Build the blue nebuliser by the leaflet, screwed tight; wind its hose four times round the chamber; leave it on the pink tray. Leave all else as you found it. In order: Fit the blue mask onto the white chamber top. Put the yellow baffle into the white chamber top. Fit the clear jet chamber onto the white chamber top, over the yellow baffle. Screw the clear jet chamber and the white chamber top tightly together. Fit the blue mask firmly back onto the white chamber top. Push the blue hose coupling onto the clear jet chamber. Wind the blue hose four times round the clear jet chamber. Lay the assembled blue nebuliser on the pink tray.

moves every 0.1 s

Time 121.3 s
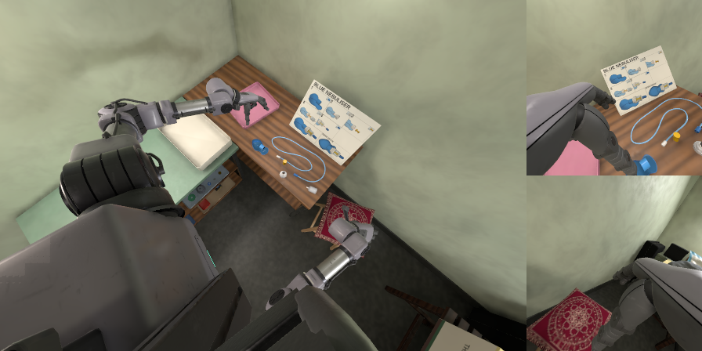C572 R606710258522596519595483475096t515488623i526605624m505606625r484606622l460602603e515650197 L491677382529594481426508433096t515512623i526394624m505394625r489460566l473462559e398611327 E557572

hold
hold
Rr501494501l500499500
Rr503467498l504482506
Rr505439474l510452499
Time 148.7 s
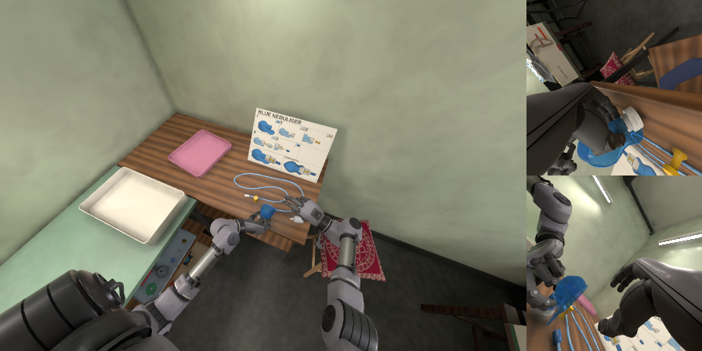C555 R530673332440551562449416520060t515509624i524585625m505584625r489540566l473537560e548628236 L502694328548530582431455557023t515474624i522436625m505437625r488457556l472460551e424653234 E537556

L500501500t503473491i499516494m500512494
L500503500t504466486i498519492m500516492
L500505500t504467487i499518493m500515493
L501507499t505463484i498520492m500517491
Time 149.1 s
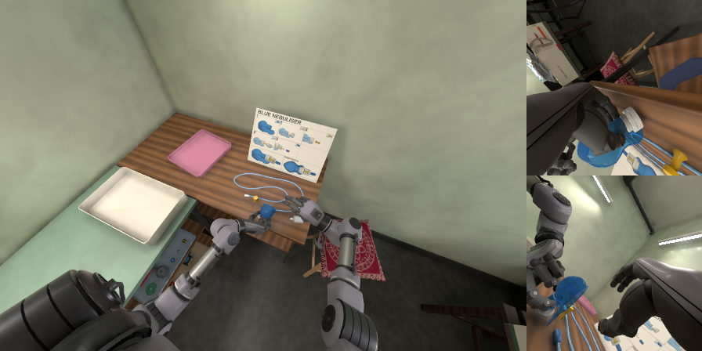C555 R530673332440551562449416520060t515509624i524585625m505584625r489540566l473537560e548628236 L502694329548529583431455556023t514474624i522437625m505437625r488457556l472460551e424653234 E537556

L500509499t506459481i498522491m500519490
L500510498t508457479i498522491
L499510498t510456479m500517492
Lt508456479m500517491
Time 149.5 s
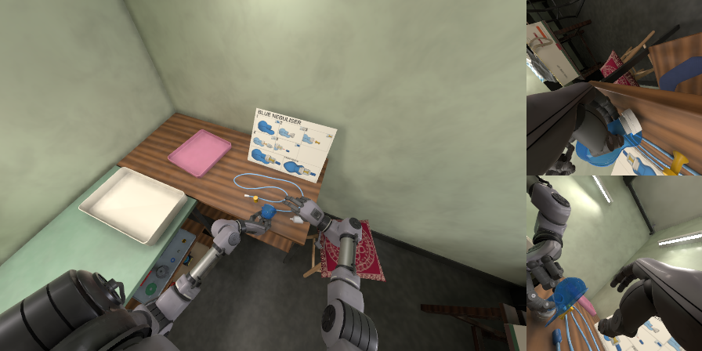C555 R530673332440551562449416520060t515509624i524585625m505584625r489540566l473537560e548628236 L503695329548528583431455556021t511475624i522439624m505439624r488457556l472460551e425653234 E537556

L498509498
hold
L497506499
L496501500
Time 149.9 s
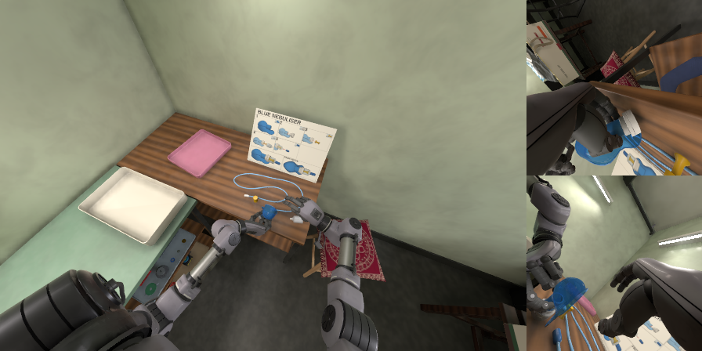C555 R530673332440551562449416520060t515509624i524585625m505584625r489540566l473537560e548628236 L503695328549529583430455556021t509474624i522439624m505438624r488457556l472460551e425653234 E537556

L496496500
L497490501
L499482501
L500478501t508464485i499518493m500516493r500499500
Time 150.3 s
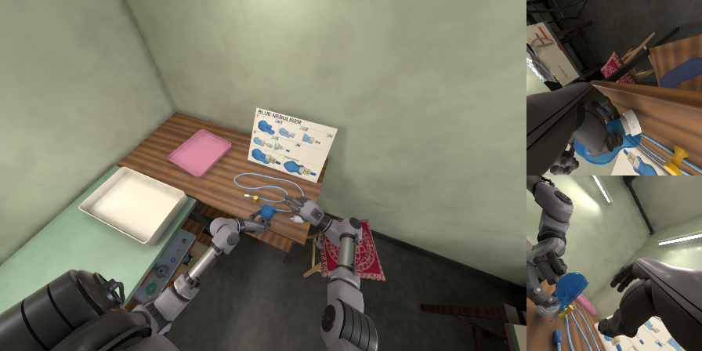C555 R530673332440551562449416520060t515509624i524585625m505584625r489540566l473537560e548628236 L502691328548530582431455557021t510474624i522438625m505438624r488457556l472460551e424653234 E537556

L500481500t507470489i499515494m500513494
L500490500
L500497500i499516494
hold
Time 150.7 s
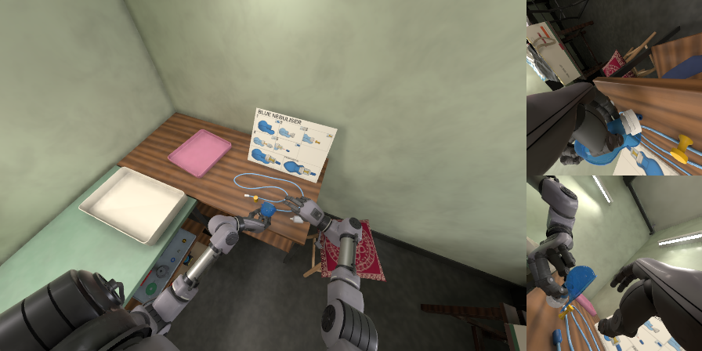C555 R530673332440551562449416520060t515509624i524585625m505584625r489540566l473537560e548628236 L502686328548530582431455557022t511474624i522437625m505437624r488456556l472460551e424653233 E537556

hold
R502492499498500500500t500504500i500496500m500497500 L502477501499500500500t504473491i499515495m500512495
R506484497497500500500t500506500i500495500m500495500 L504455501498499499500t504475492i499514495m500511495
R511486494495501501500i500495500m500495500 L508451503494498496500
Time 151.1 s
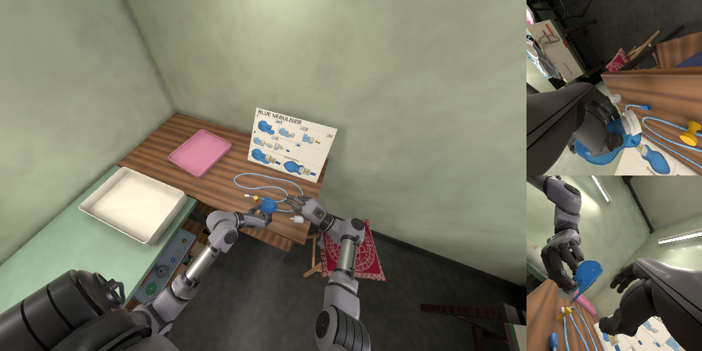C555 R532669331440552560449417522052t515513624i524581625m505581625r489540566l473537560e545632233 L503675329548531582430457557022t511474624i522437625m505437624r488456556l472460551e424653234 E537556

R518495491492502503500t500504500i500495500m500495500 L515464504489496492500t505472491i499515495m500512495
R523504489490503504500t500504500i500495500m500495500 L524478507482494488500t505470489i499516494m500513494
R527509487488503505500t500506499i500497500m500497499r500500499l500500499 L531488508477493485500t504477493i499512496m500510496
R529512485487504505500t499500500i500499500m500499500r500499500l500501500 L535494509473492484500t503479494i499511496m500509496
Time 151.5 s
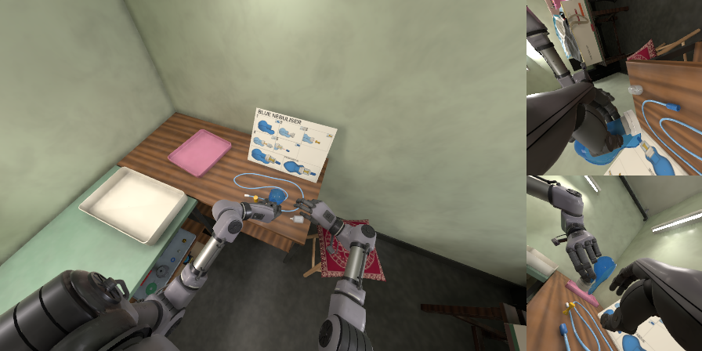C555 R541671326439558554456418537042t515519624i523576625m505576625r489540566l473537559e547635228 L513667331548544576420486558022t510474624i522437625m505437624r488456556l472460551e431655241 E537556

R529512484487504505500t500501500i500499500m500499500r500500501l500500501 L536496509472492483500t504478493i499512496
R529512483487504505500t501511499i499494499m500494499r500500499l500500499 L537495508471492483500t504475492i499513495m500511495
R530511483487504505500t500501500i500499500m500499500r500501500l500499500 L537493507470493483500t504472491i499515495m500512495
R529510483487504505500t500498500i500501500 L538491507470494483500t505471490m500513495
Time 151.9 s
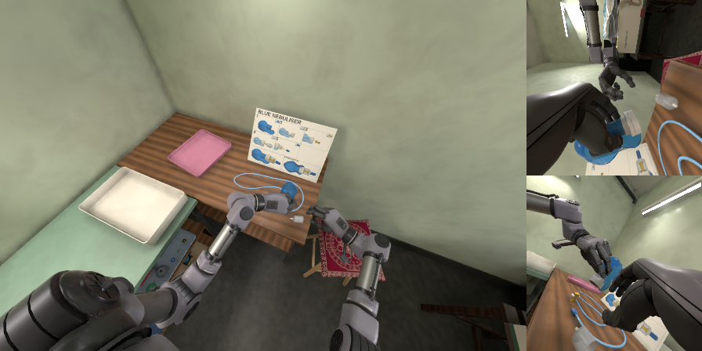C555 R554676319438563547464424554035t515523624i523573625m505573625r489540566l473537559e553637223 L528665334553561559416528546022t509474624i522438625m505437624r488456556l472460551e441655250 E537556

R529510482487505505500m500503501r500500501l500500501 L538490507469494484500t505471490
R529509482487505506500 L537488506469494484500i499515494m500513494
R529508482487505506500 L536486505470495485500
R529507482487505506500 L535485506469496485500
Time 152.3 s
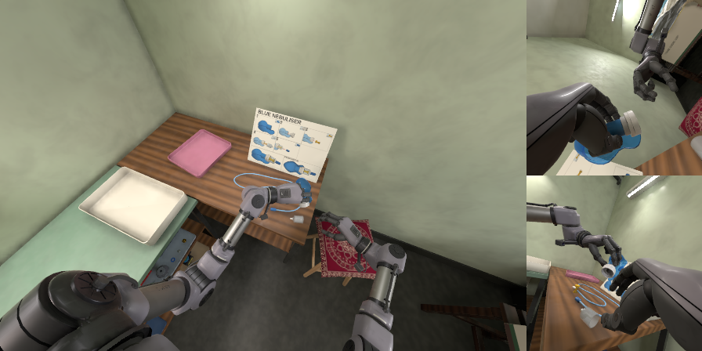C555 R565680311435565539474433570041t515519624i523575625m505575625r489540566l473537560e558638218 L544661335564569534423561520022t509474624i522438625m505437624r488456556l472460551e451653258 E537556

R529507481487506505500 L535483506469497485500
R529506481488506505500 L534482506469498486500
R529506479488506506500 L534480506468498486500
R530505479488507507500 L533479506468498486500
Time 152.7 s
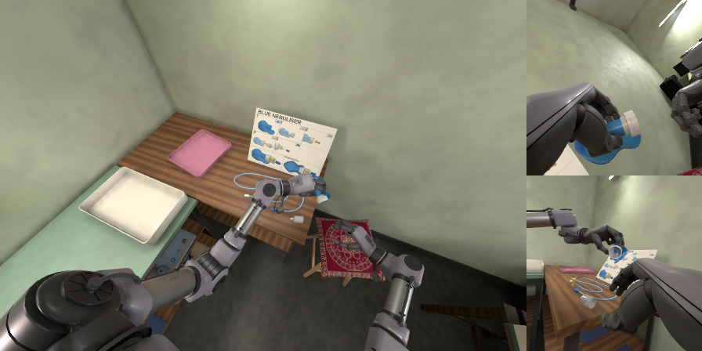C555 R577682302433566533486445582041t515519624i523575625m505575625r489540566l473537560e564639212 L559653337577564505437576485022t509474624i522438625m505437624r488456556l472460551e460649266 E537556

R529504480488507506500 L531479506469499486500
R528503479488507506500 L530478507468500486500
R529502479488507506500 L530476508468501487500
R530501479488508507500 L530475508468501487500
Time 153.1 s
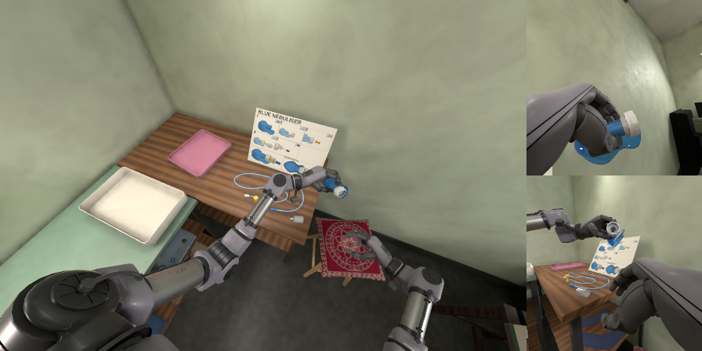C555 R589683293430565529499459591041t515519624i523575625m505575625r489540566l473537560e569638206 L572643338587545479451572451022t509474624i522438625m505437624r488456556l472460551e469644273 E537556

R529501479488508507500 L528476508468502488500
R528500478489508507500 L526476509467502488500
R528500478489508507500 L525476510468503488500
R528499477489508506500 L524477510468503488500
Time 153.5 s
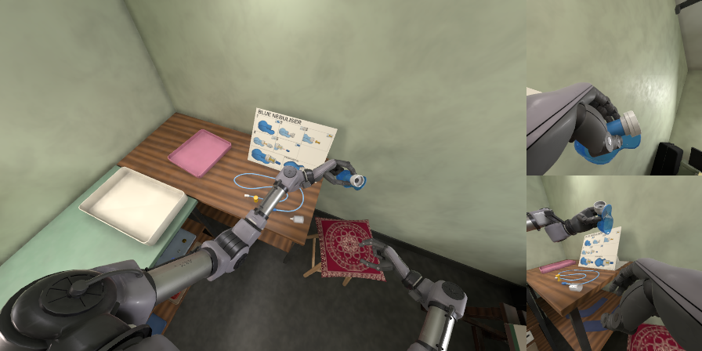C555 R601683284427562527514475596041t515519624i523575625m505575625r489540566l473537560e575637199 L583632341591515461459550424022t509474624i522438625m505437624r488456556l472460551e476638279 E537556

R528498477489509506500 L523477511468504488500
R527497478489509507500 L521478511468504488500
R527497478490509507500 L520479511468504488500t506474492i499513495m500511495
R528495477490510507500 L520479512468505489500t505479494i499511496m500509496
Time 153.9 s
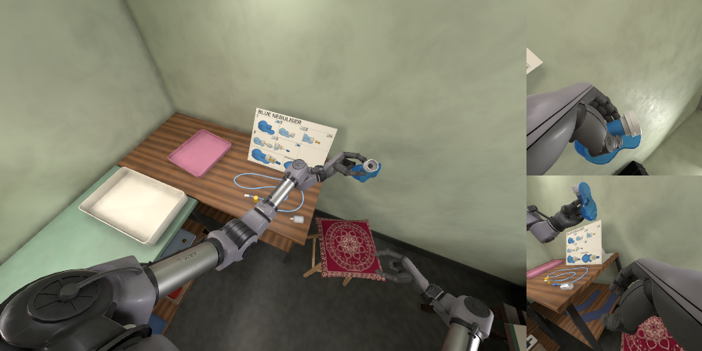C555 R612682275424559528528491596041t515519624i523575625m505575625r489540566l473537560e579636193 L592621346588480457460518410022t509474624i522438625m505437624r488456556l472460551e483630285 E537556

R527495478490510506500 L519481511470505489500t505480495i499510497
R517497486494506504500 L512488507480504493500
R506499495498502502500
hold
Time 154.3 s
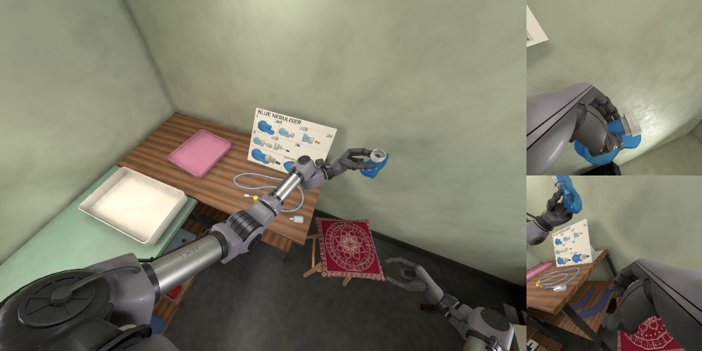C555 R618680270423557529535500594041t515519624i523575625m505575625r489540566l473537560e582634189 L595616348583463459456500410022t510475624i522438625m505438624r488456556l472460551e487624289 E537556

hold
hold
R500495501e500495500 L500495500e500495500
R500488501e500488500 L500488500e500488500
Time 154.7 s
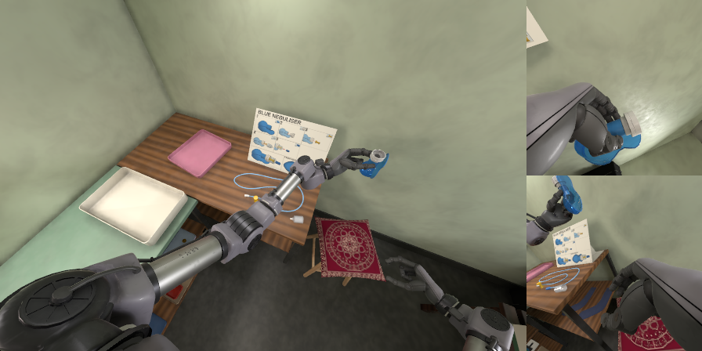C555 R617680270423557529535500594041t515519624i523575625m505575625r489540566l473537560e582634189 L595616348584463459456501410022t510475624i522438625m505438624r488456556l472460551e487624289 E537556

R500483501e500483500 L500482500e500482500
R500485500e500484500 L501484500e500484500
R500492500e500491500 L500492500e500491500
hold
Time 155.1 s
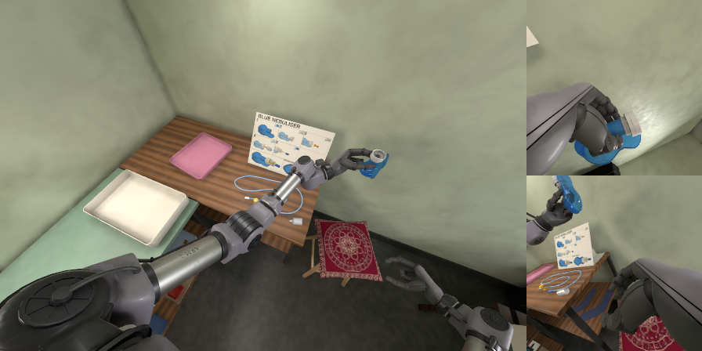C556 R617681268423557529535500594041t515519624i523575625m505575625r489540566l473537560e582634186 L595617345584463460457501410022t510475624i522438625m505438624r488456556l472460551e487624286 E537556

hold
Lt503480494m500508497
hold
hold
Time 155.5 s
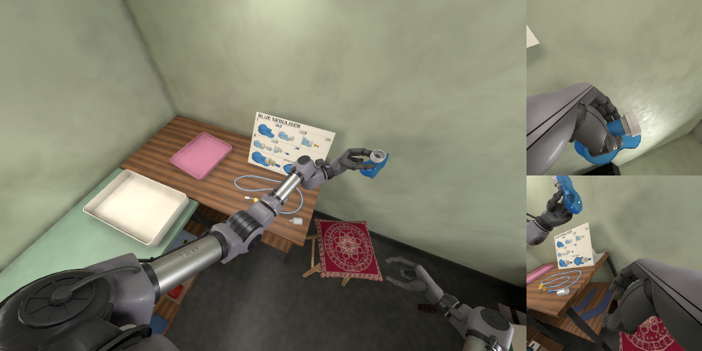C556 R617681268423557529535500594041t515519624i523575625m505575625r489540566l473537560e582634186 L595617346584463460457501410022t509475624i522438625m505437624r488456556l472460551e487624286 E537556

B500504500
B500511500
B500520500
B499529500
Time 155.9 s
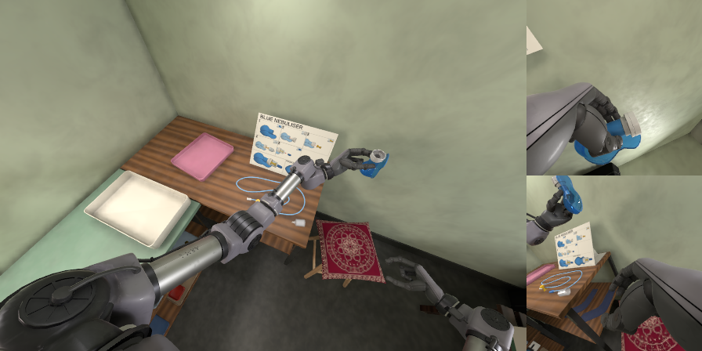C556 R616687271423557529535500594041t515519624i523575625m505575625r489540566l473537560e583640188 L594623348584463460457501410022t509475624i522438625m505437624r488456556l472460551e487630288 E537556

B499537500
B499545500
B499552500
B498558500
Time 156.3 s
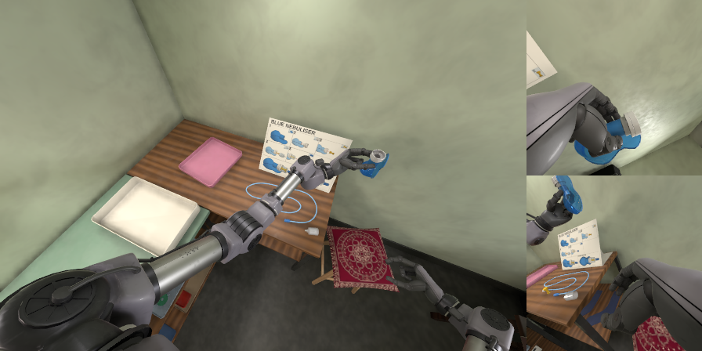C556 R615681270423557528535500594041t515519624i523575625m505575625r489540566l473537560e582635186 L592618347584463460457501410022t509475624i522438625m505437624r488456556l472460551e486625286 E537556

B498563500
B499567500
R500500500 B499572500
B498573501
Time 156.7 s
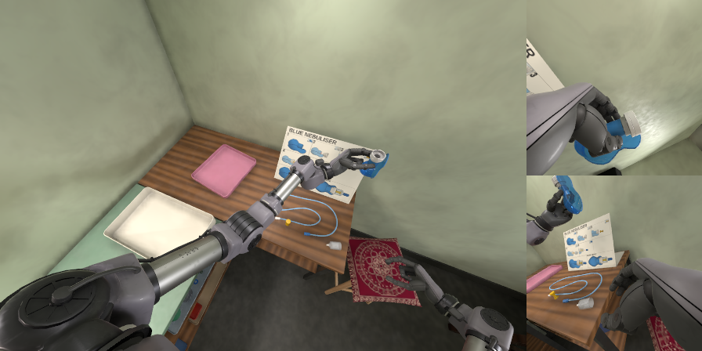C555 R612681273423557528534500594041t515519624i523575625m505575625r489540566l473537560e581635189 L589617351584463460458501409022t509475624i522438625m505437624r488456556l472460551e485624288 E537556

B498575501
B498575500
B499575500
B498572500
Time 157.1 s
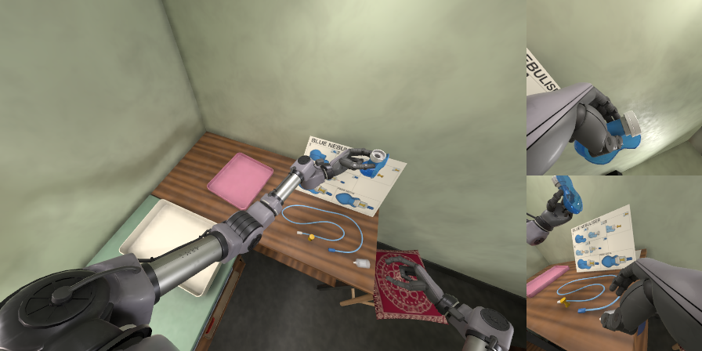C555 R612681271423557529535500594041t515519624i523575625m505575625r489540566l473537560e580634187 L589617349584463460457501410022t509475624i522438625m505437624r488456556l472460551e484624287 E537556

B498568500
B498564500
B499559500
B499553500
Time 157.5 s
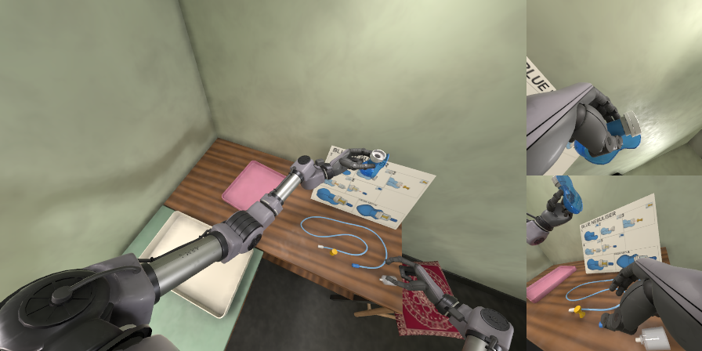C557 R617684270423557529535500594041t515519624i523575625m505575625r489540566l473537560e585637186 L594620347584463460457501410022t509475624i522438625m505437624r488456556l472460551e489627286 E537556

B499547500
B499540500
B499532500
Lt504480495i499511496 B500522500
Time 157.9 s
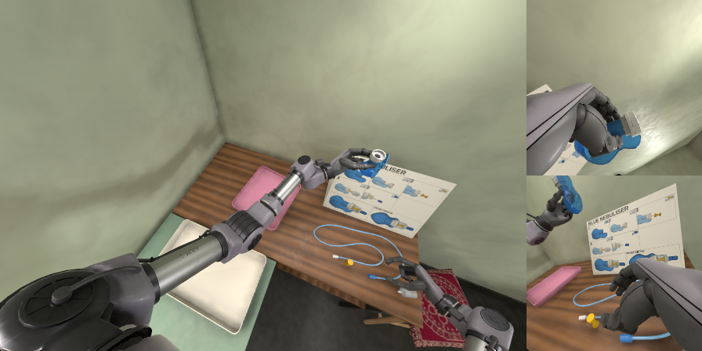C556 R615681270423557529535500594041t515519624i523575625m505575625r489540566l473537560e582634187 L593617348584464459457501410022t509475624i522438625m505437624r488456556l472460551e486624288 E537556

B500514500
hold
hold
hold
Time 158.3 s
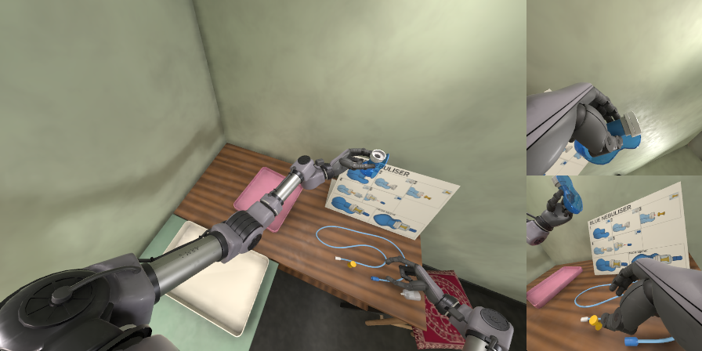C556 R617683268423557528534500594041t515519624i523575625m505575625r489540566l473537560e582636186 L594619345584463460457501410022t509475624i522438625m505438624r488456556l472460551e486626286 E537556

hold
hold
hold
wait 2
E491498
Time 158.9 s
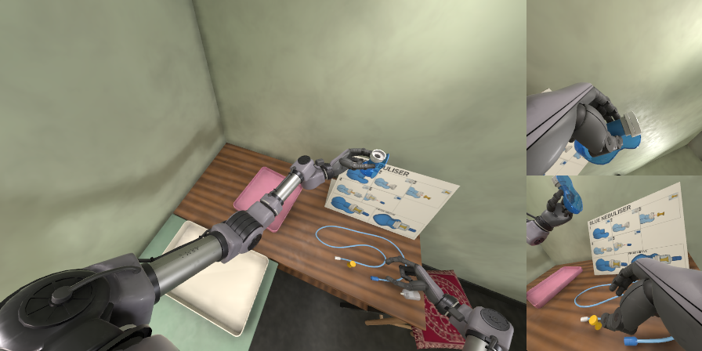C556 R617683268423557528534500594041t515519624i523575625m505575625r489540566l473537560e582636186 L594619345584463460457501410022t509475624i522438625m505438624r488456556l472460551e486626286 E537556

E467493
E433485
E399477
E375471
